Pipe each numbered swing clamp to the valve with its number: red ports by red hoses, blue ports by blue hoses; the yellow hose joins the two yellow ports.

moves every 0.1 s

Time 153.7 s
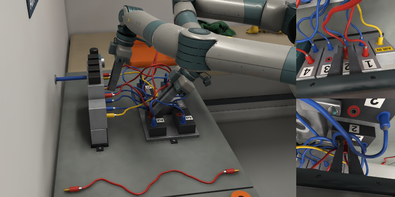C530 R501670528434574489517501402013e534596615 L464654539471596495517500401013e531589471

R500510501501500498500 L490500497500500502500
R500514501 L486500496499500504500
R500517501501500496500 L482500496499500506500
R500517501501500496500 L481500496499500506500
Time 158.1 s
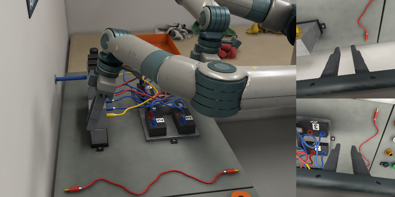C530 R536645494490599496513497401031e530571581 L455652471468594494518500402031e536589415

R525521474502501476500 L482536444e508523475
R524521476502502476500 L482536444e508521478
R524521478502502476500 L483537447500500501500
R524521479502502476500 L486540454
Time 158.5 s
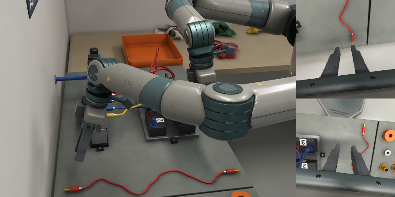C530 R544652485518598499510497401031e527583572 L449665452467594494518500402031e540596406

R523520480502501476500 L490539466
R522519480502501476500 L495532482
R521519480502502476500e499539475 L498521493499499501500
R521519481502502476500 L501510500
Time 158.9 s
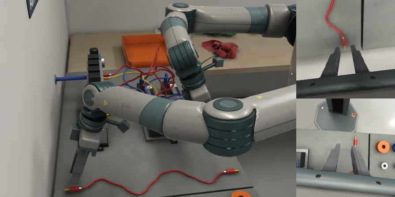C530 R551659478546589501508498400031e526596563 L447676445467594494518500402031e541603403

R522519481503502476500
R522519480503501477500
R520521480503501477500
R518526481502501479500
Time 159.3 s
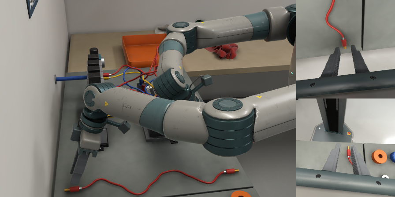C530 R558666471568573504506500400031e528610553 L447677445467594494518500402031e541604403

R515529486501502483500 L501499501
R509527492
R505520498
R502511500500500500500
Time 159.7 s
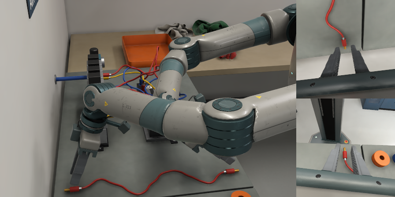C530 R561675468577564503504500400031e530622548 L447677445467594494518500402031e541604404

hold
hold
hold
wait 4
L502498502
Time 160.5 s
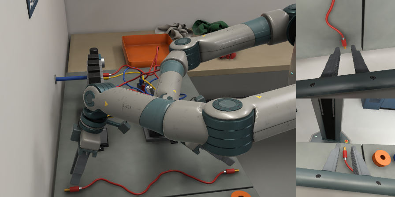C530 R561676468576564503504500400031e531623548 L447677445467594494518500402031e541604404

hold
hold
L501498501
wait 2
R502505501500500500493 L500505502500500500493
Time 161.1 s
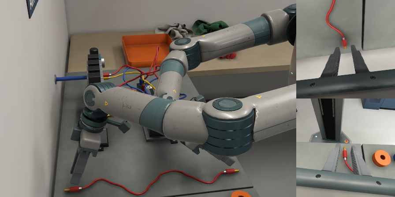C530 R561676468576564503504500400031e531623548 L447676445467594494518500402031e541604404

R503513500 L500513502
R504523499 L499524502
R503528499 L499530502
R503525500 L499526502
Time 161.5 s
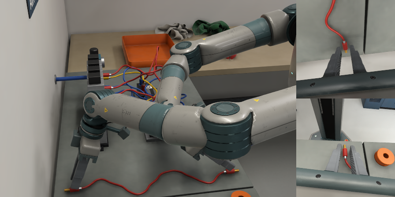C530 R562682467577564504504500400024e532627547 L446683446467594494518500402024e540608405

R502518500 L501518502
R502509501 L501508502500500501500
hold
R501500501
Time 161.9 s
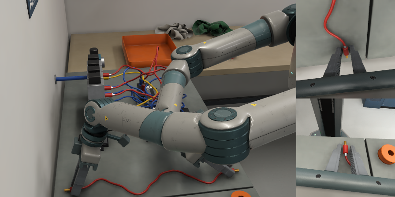C530 R562687467577564504504500400024e533629546 L446688446466594494518500402024e540610405

hold
R500500501500500500476 L501500501500500500476
hold
hold
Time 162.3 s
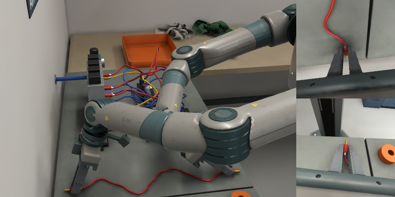C530 R562687467577564504504500400013e533630546 L446688446466594494518500402013e540610405

hold
hold
hold
R501492501
R501483501 L502499501
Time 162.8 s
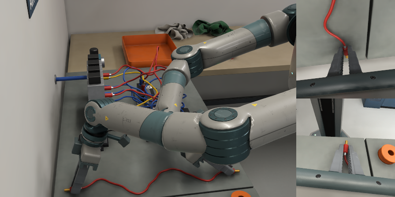C530 R562687467577564504504500400013e533629546 L446688446466594494518500402013e540611406

R499469505500501503500e492476508 L505493500
R498460511502502507500 L510485499
R495459519504503513500 L516471500e506483487
R494463525506504518500 L521459504501500500500e506477485
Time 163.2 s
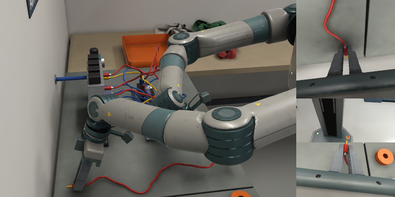C530 R560674471570572504502503400013e529619551 L449683446466594494518500402013e542608403

R492470529507505521500 L521450518e503472493
R491473531507506522500 L519448533502501500500
R490474531507506522500 L515447546503501500500
R490475532507505522500 L513450552503500500500
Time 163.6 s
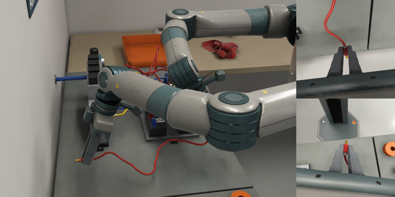C530 R557665481549587506493511401013e526601561 L455666456465594497518503402013e542599401

R490475531507505522500 L511450553503500500500
R490473531508505523500 L511450554503500500500e489475528
R490473531508506523500 L511450554503500501500e489475530
R490473531508505523500 L512452556503500501500e490474532
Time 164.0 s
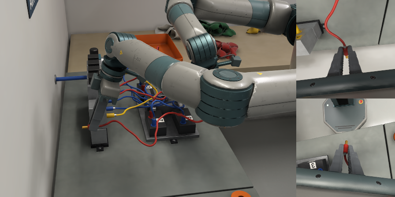C530 R553656491525596511483516403013e527583566 L458649474465594500518507402013e539590409

R489474532507505522500 L512455558504500501500
R489474532507505522500 L512458560504501500500
R489474532507506522500 L512461562504501500500
R489474532507506523500 L513466564503501500500
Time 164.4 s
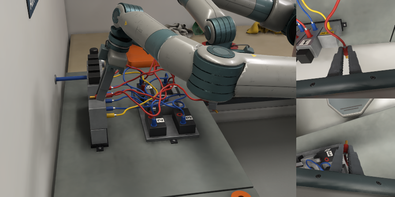C530 R550649500503598517474517405013e531566570 L461637492465593504517510402013e535583421

R489475532507506523500 L514471566503500501500e492484547
R490476531507505523500 L514477568503500501500e493486550
R490478531507505523500 L515484570504500501500e494490551
R490481530506505523500e519465497 L515490571504500501500e495496553
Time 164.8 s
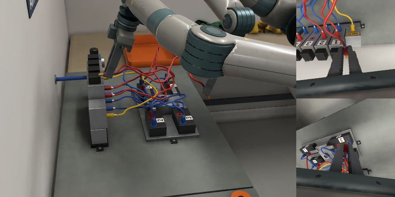C530 R545640512475593526462515409013e537552571 L466628517464593507517514403013e533577437

R489487529505505523500e517470495 L515496572504500501500e496500554
R489495529504505523500 L514501572504501501500e497503557
R486513528502505523500 L514506571504501501500e499506556
R482530528501504521500 L511513567e501512556
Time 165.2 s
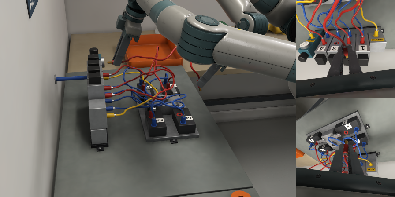C530 R540640522453582532453507412013e542543568 L470629542463592511517518403013e532577456

R476545525500502515500 L504529554503500501500e500520546
R473552523500501509500 L496545538
R472553519 L489555519
R475549516 L487555506
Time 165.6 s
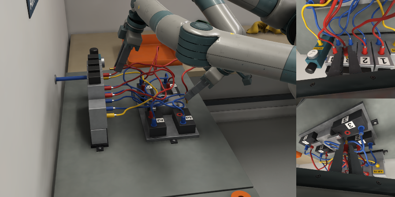C530 R531658530445577532451502413013e536554567 L468644555463592513517520404013e531585469

R481536512 L490542499
R489523508 L494527497
R495511504 L498512498
hold
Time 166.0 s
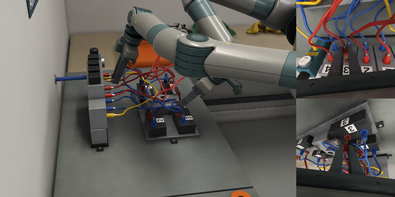C530 R526666532445577532452502413013e533563569 L466653554463592513517521404013e531593470

hold
hold
R501499499
hold
R501499498 L502499499
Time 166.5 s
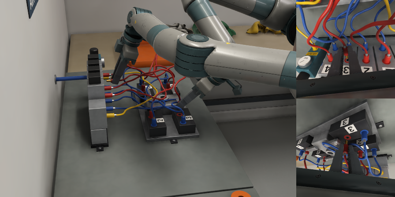C530 R526666532445577532452502412013e532563570 L466654554463592513517521404013e531593470

R501499497 L502499498
hold
L501499498
hold
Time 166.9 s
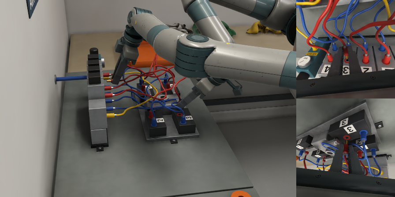C530 R526666532445577532452502413013e532563569 L466654554463592513517521404013e530593469

hold
R501502500501500501500 L498499499501501498500
R502505500501499502500 L495499498501502496500
R502508500 L492499498
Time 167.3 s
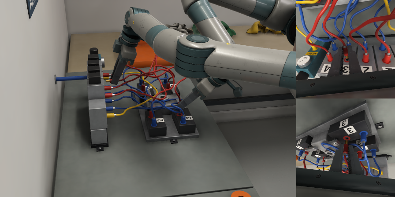C530 R526667532444576533452502412013e532564568 L465654554465593514516521404013e530593470

R501509500 L492499498
R501509500 L492498499
R501508500 L493498499
hold
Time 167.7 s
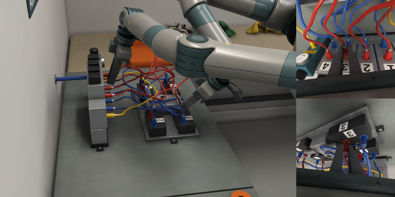C530 R526670532443575533452502412013e531567567 L462654553467593514516521403013e531594472

hold
hold
R501506500 L494499498
R501510499 L490499498500499502500
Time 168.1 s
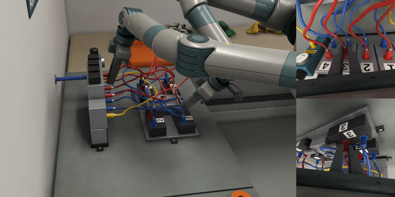C530 R527671532442575533452502412013e531567566 L461654553467593515516521403013e531594473

R501513499499500498500 L486499497500499503500e501500507
R501515499 L484499497500499505500e500498507
R501516499498500496500e496509508 L483499497499499506500
R501518500497500495500e497509509 L480499496499499507500
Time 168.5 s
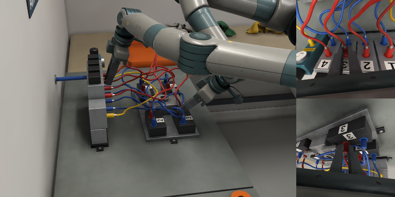C530 R527672532441574534452502412013e531569565 L459654553465593514516520403013e531594475

R501520500496500493500 L480499496499499507500
R501521500 L480499496500499507500
hold
R501520500 L481499497
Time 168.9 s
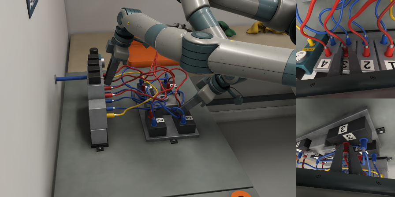C530 R527672532441573534452503412013e531569564 L459654553465593513516520403013e532594476

R502515500496500494500 L487499497501499504500
R502510500496500495500 L494499499501500502500
R502506500497500496500 L498499499501500500500
R501503500497500497500 L502498499501500499500
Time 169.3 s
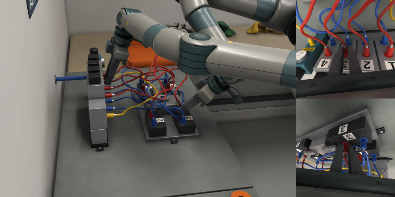C530 R526672532442574535452503412013e531569564 L459654553466593514516521404013e531594475

R501502500
L502499499
hold
hold
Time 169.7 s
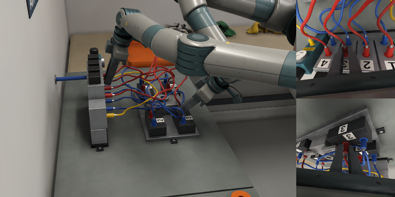C530 R526672532443575534452503413013e531568564 L459654553466593515516521404013e531594473

hold
hold
R501500500
R501499500499499500510
R501499500499499500506
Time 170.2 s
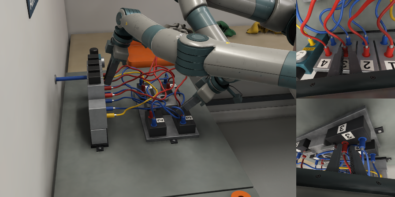C530 R526671531443575534452503412022e531568564 L459654553466593515516521404013e531594473

hold
hold
R501500501
R499495502499501499500
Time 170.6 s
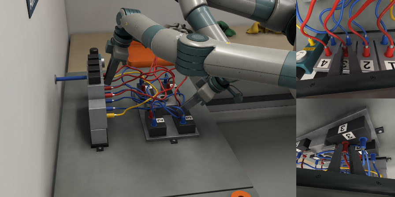C530 R527671531442575533453503412019e531567564 L459654553466593515516521404013e531594473

R497490504
R495485504
R496484503
R497488502
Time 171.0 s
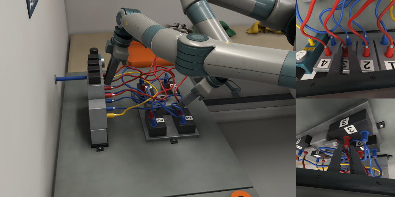C530 R525667533444576533452502412019e532564568 L459654553466593515516521404013e531594473

R499492501
hold
hold
hold
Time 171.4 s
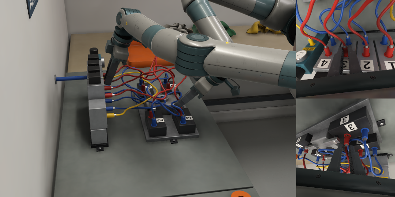C530 R524666533444576533452502412019e533563570 L459654553466593515516521404013e531594473

R501499500500500501481
hold
hold
R501499499
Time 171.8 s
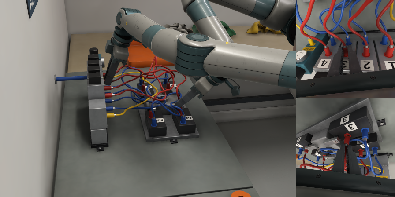C530 R524666533443575533452502412007e533563570 L459654553466593515516521404013e531594473

hold
hold
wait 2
R501501499500500500500
R501503499
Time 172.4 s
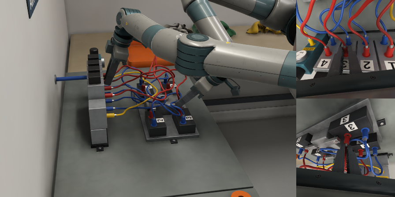C530 R524666533443575533452502412007e533563569 L459654553466593515516521404013e531594473

R501507499499500499500
R501511499498500498500
R501515499498500496500
R501518499
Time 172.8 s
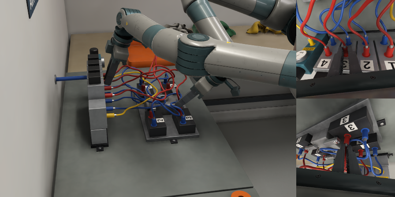C530 R525667533444576533452502412007e532563570 L459654553466593515516521404013e531594473

R501520499497500495500
R501518499
hold
R501517500
R501511500499499498500
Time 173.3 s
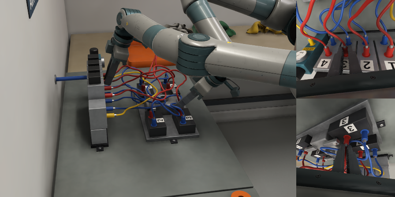C530 R525668533444576533451502413007e532565570 L459654553465593515516521404013e531594473

R501505500499499499500
R501501500500499500500
R500498500500500500500
R500497500e502496498
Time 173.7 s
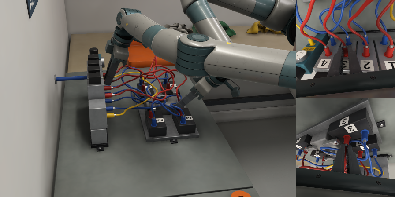C530 R525668533444576533452502412007e532564570 L459654553466593515516521404013e531594473

Re501497500
R501497500500500501500
hold
hold
hold
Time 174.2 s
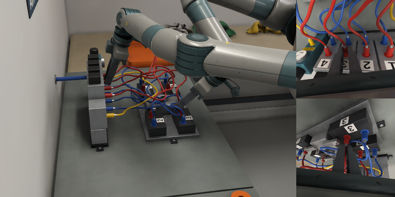C530 R525668533444576532452502412007e532563570 L459654553466593515516521404013e531594473

R501497500501500501512 L502499500500500500510
hold
hold
L501499499
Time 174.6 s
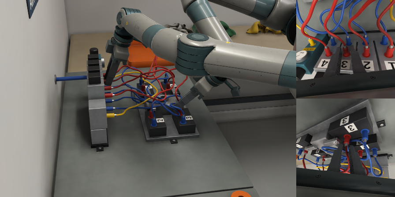C530 R525667533444576533452502412019e532563569 L459654553466593515516521404023e531594473

R503498498 L502496499
R507496496 L504491498
R513486492 L507480497
R518472490 L511467495
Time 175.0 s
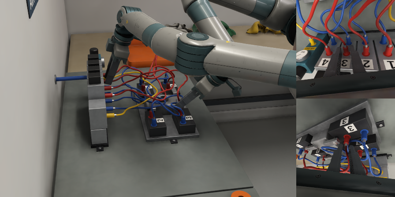C530 R526666532443576533452503412019e533562568 L460652552466593514516521404023e531592472

R518456490 L513454495500500500528
R513442493 L514445497e504469498
R508433497500500500522 L513440499500500500540e506466502
R506429500 L512439501500500500528e508465505
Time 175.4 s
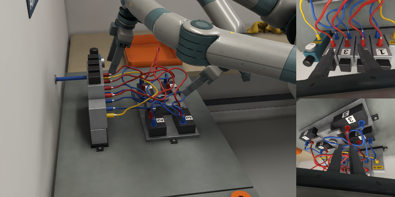C530 R531649529443576533452502412019e539549569 L464635551466593515516521404075e532582470

R507429501500500500540 L510446501500500500515
R509429501500500500535e533455527 L508459501
R509437501500501500532e531462523 L506473500
R508450501
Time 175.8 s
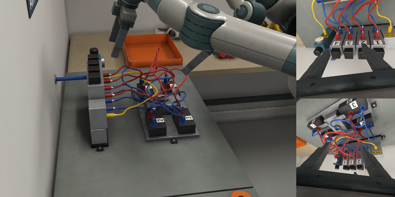C530 R533625530443576532452502412091e550533579 L466619552466593515516521404090e534573471

R506468501
R503484500
hold
R501498499
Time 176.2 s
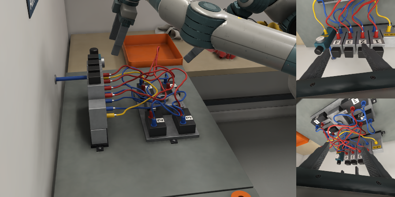C530 R534617530444576533452502412091e554529582 L466618552466593514516521404090e534573472

hold
hold
hold
hold
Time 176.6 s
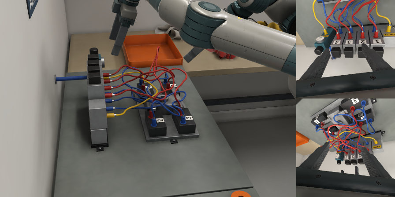C530 R534617530444576533452502412091e554529582 L466618552466593515516521404090e534573472

hold
hold
hold
hold
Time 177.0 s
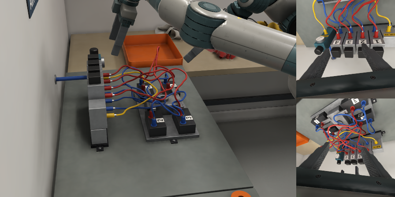C530 R534617530444576533452502412091e554529582 L466618552466593515516521404090e534573472

hold
hold
hold
hold
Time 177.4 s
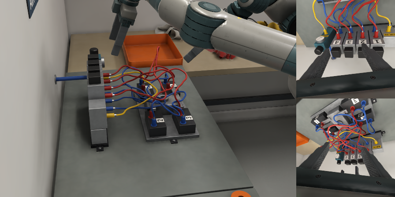C530 R534617530444576533452502412091e554529582 L466618552466593515516521404090e534573472

done
